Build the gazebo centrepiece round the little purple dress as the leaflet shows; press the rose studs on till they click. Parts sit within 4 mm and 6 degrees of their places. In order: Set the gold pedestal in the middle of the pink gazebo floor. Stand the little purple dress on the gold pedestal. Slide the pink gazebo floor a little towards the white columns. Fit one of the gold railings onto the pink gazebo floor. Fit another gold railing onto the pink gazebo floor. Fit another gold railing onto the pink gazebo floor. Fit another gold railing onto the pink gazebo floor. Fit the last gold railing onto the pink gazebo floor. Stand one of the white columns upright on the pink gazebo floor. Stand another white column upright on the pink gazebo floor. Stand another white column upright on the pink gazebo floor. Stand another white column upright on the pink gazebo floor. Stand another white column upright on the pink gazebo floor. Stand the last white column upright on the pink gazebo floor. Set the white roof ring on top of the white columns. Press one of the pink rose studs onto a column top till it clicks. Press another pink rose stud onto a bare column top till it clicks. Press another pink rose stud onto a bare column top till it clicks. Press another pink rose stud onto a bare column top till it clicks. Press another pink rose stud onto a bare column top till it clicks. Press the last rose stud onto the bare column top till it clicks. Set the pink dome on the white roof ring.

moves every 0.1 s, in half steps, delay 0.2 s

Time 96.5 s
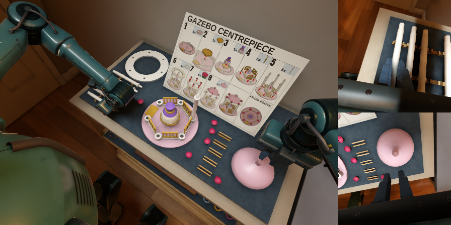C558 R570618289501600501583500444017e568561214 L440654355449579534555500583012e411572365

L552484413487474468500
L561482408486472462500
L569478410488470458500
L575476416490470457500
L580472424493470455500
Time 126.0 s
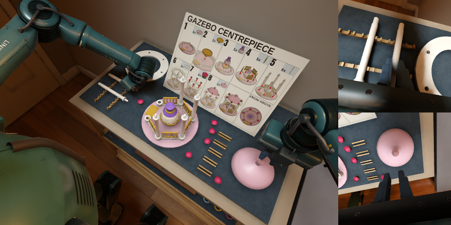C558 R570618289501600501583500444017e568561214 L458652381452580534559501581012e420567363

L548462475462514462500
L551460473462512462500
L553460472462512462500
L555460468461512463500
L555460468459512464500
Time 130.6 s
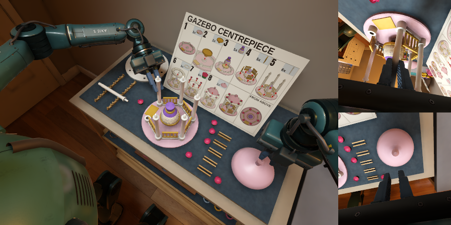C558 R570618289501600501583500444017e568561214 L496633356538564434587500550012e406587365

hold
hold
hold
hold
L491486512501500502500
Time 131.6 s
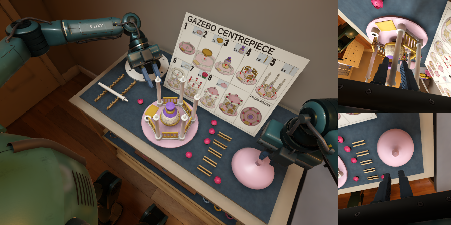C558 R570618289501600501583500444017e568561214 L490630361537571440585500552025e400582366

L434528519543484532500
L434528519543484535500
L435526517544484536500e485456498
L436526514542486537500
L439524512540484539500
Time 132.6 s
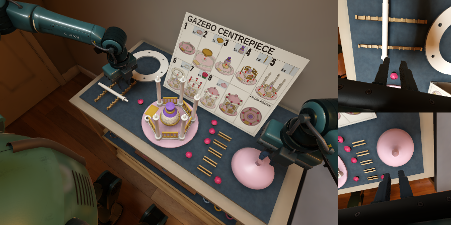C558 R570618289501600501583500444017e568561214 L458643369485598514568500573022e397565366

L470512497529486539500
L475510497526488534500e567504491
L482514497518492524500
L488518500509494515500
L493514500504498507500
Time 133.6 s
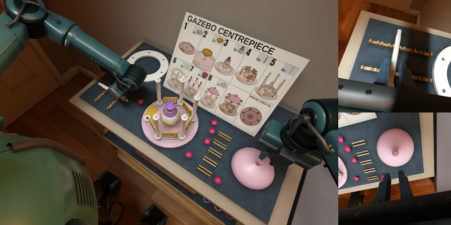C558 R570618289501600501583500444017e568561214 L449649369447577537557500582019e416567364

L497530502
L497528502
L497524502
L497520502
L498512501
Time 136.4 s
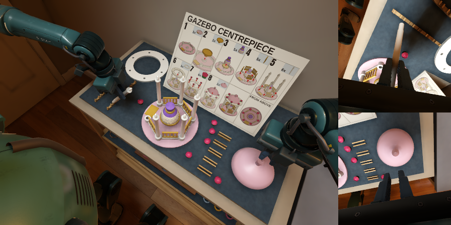C558 R570618289501600501583500444017e568561214 L467632348531595501522491597012e377568364

L559472459499486449500
L554476462501488452500
L545484470501490460500
L531498481501492471500
L519510488500496481500
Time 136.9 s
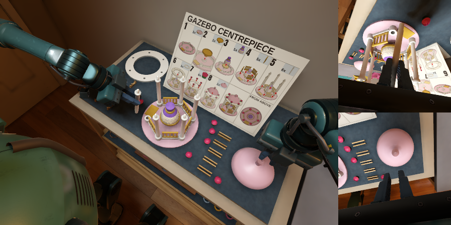C558 R570618289501600501583500444017e568561214 L482624337569572505505487599012e376576363

L510510494501498490500
hold
hold
hold
L498504501
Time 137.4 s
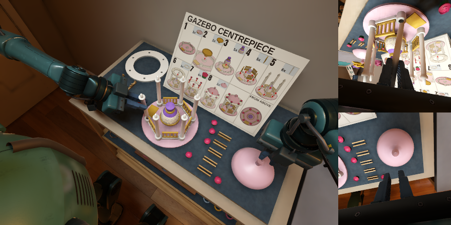C558 R570618289501600501583500444017e568561214 L486625335577563508501487599012e376582363

L500508500e506494501
L502510499e506500501
L502510499
L499508498
L500504496
L500502493
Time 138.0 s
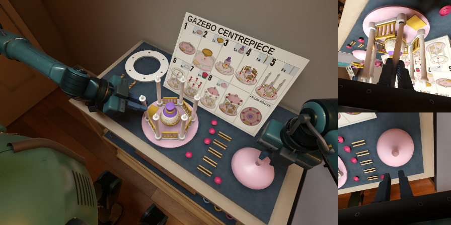C558 R570618289501600501583500444017e568561214 L486628335577563508501487599012e377582363

L500502493
L500504496
L500504500494502501500
L499506506491502501500
L500506507488500500500
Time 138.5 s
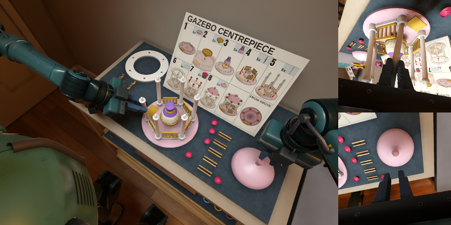C558 R570618289501600501583500444017e568561214 L486628334577563509501486599012e377583363

L500508507490498499500
L500508507491500501500
L500508507493500500500
L500508507493500500500
L500508507493500500500
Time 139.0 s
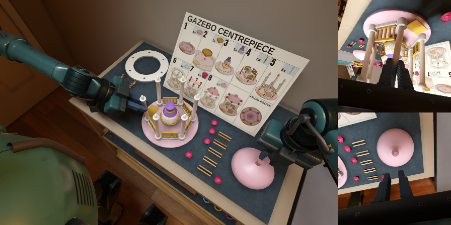C558 R570618289501600501583500444017e568561214 L486630336577564503501494600012e375582363

L500506507494500501500
L500506507496500500500
L499506506497500499500
hold
hold
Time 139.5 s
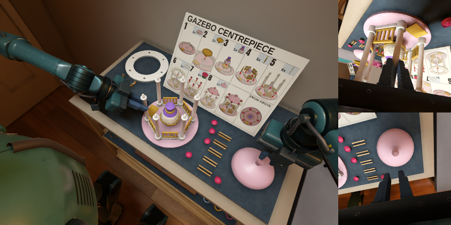C558 R570618289501600501583500444017e568561214 L486632337577564499501500600012e374582362

L500502500501500502510
L500500500500500500513
hold
hold
L500500500
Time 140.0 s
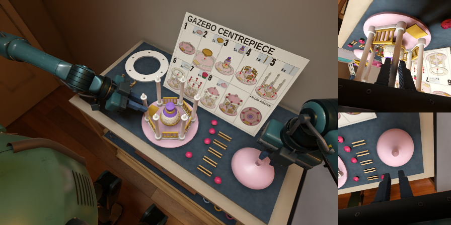C558 R570618289501600501583500444017e568561214 L486632338577564499501501600025e374583362

hold
hold
L497498499
L486488500
L472480501499498503505
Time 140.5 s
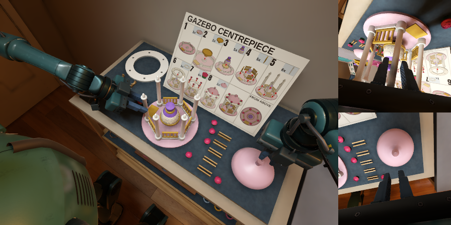C558 R570618289501600501583500444017e568561214 L486632338577564499501500600025e373582362

L465486508500494512500e475474494
L466502514500490519507e490472499
L473518524498486527500
L481528533497484533505
L487532543495484534500
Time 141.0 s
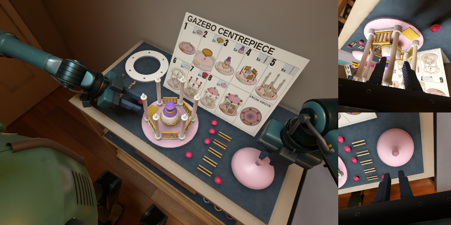C558 R570618289501600501583500444017e568561214 L478630340571571503496500600036e370577361

L489534551495484534505
L494534563495482534500
L499534571494482532504
L506534581492484533500
L509534591492484533504
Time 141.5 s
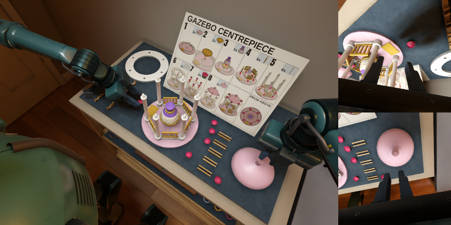C558 R570618289501600501583500444017e568561214 L476639353545589508481501598050e381574365

L516532594491484531500e576496512
L520530593490484530500e584502507
L526524595492484529500e593506501
L529520593491484527500e597514494
L529514581492486521500e597518489
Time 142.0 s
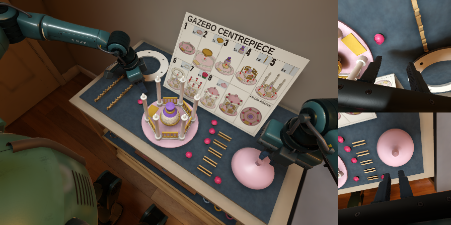C558 R570618289501600501583500444017e568561214 L480648377517598505467501594054e401574366

L527512566493490516500e591516484
L520512547497494511500e568516484
L513514529499496506500
L504514514
hold
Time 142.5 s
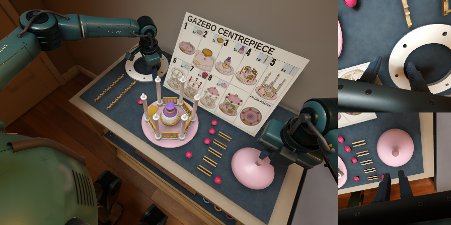C558 R570618289501600501583500444017e568562214 L486652394500600500458500591054e422579363

hold
hold
L501514502500498500500
L501528502
L500532500501498502500
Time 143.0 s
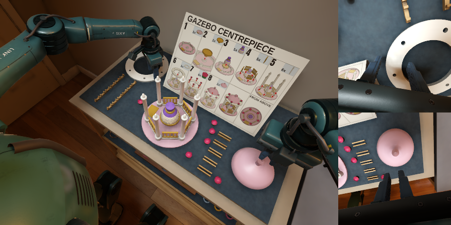C558 R570618289501600501583500444017e568562214 L487653395500600500457500591054e422580362

L498524501
L500514500
L500506500
hold
L500500500500500500476
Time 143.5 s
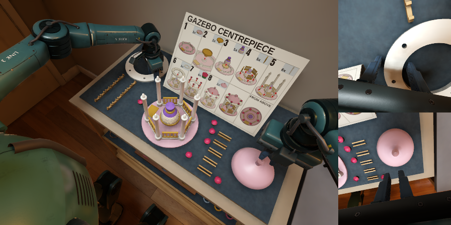C558 R570618289501600501583500444017e568562214 L487659395499600500456500590054e424583361

hold
hold
hold
hold
hold
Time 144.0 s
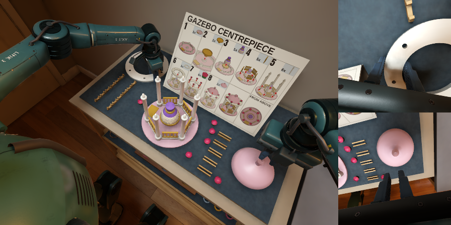C558 R570618289501600501583500444017e568562214 L487659395499600500456500590039e424583361

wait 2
L498480497
L496458490500502500500
L493436481502504499500
L488424470500504500500
L486410462500504500500
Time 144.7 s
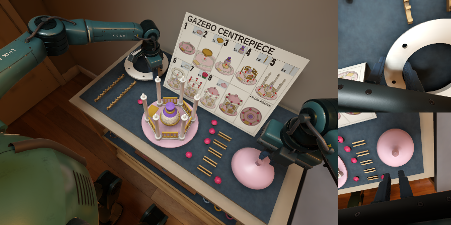C558 R570618289501600501583500444017e568562214 L486652393499600500458500591038e420578363

L486402455500506500500
L486400450500506500500
L487402445498506501500
L493406436498508501500
L500414427498510501500
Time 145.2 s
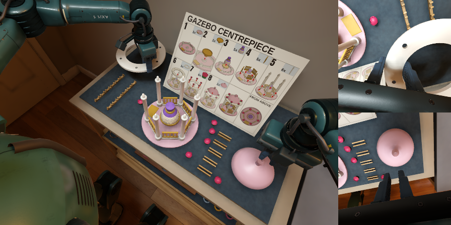C558 R570618289501600501583500444017e568562214 L482627381500600500462500592038e409565365

L506426419500512500500e496456493
L512438413500512500500e506458491
L518450404500514500500
L523458401498514501500
L525462400500514500500
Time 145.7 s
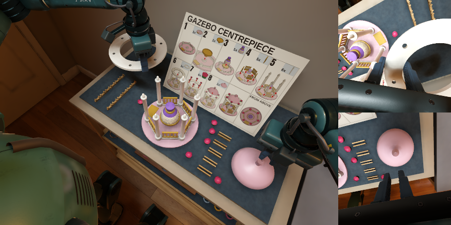C558 R570618289501600501583500444017e568561214 L484609360500600500471500596038e409554363

L527466399501514502500
L534476399501516502500
L542488401500518500500
L551504407500520500500
L557518418500520500500
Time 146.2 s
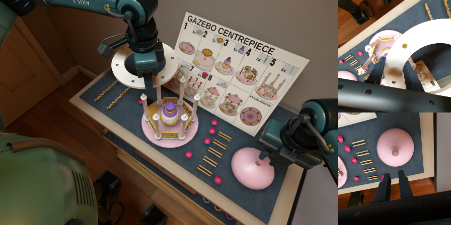C558 R570618289501600501583500444017e568561214 L492602333500600500485500599038e422549358

L556532435500518500500
L549538453500514500500
L534536474500510500500
L519530488
L505518497502502499500
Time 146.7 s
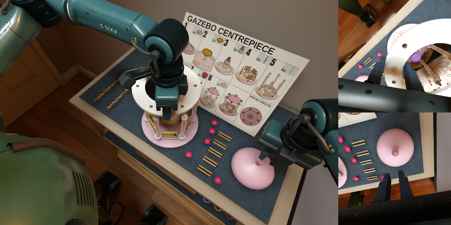C558 R570618289501600501583500444017e568561214 L505609318499600499500501600038e438552351

L500506500
hold
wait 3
L498498501
hold
hold
